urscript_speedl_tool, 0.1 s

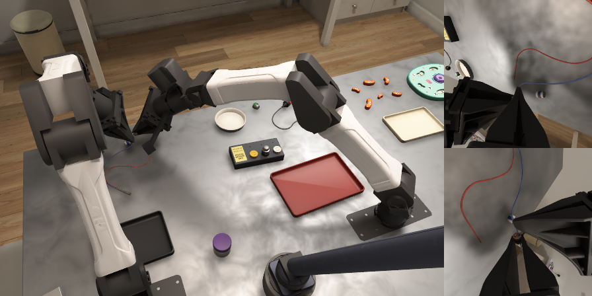R -216 667 612, -72 65 26, -68 -73 -6, 11. L -229 664 582, 54 81 24, -84 53 8, 0. Camera 719, 1 77 64, 100 -1 0

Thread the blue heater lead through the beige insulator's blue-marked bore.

speedl(in_tool([0.000, 0.000, 0.000, 0.00, 0.00, 0.00]), a=5) # right
rq_move(229) # right
speedl(in_tool([-0.030, 0.001, 0.008, -0.03, -0.07, -0.04]), a=5) # left
rq_move(255) # left
